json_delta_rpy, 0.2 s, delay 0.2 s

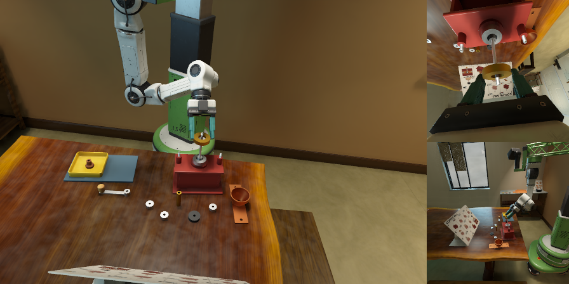R 448 397 229, 55 44 -71, -62 78 0, 58. Base. Camera 1128 752 800, -72 -33 -61, -49 87 11

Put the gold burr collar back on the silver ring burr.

{"arm": {"position": {"x": 0.2, "y": -0.4, "z": -27.4}, "grip": 0.56}}
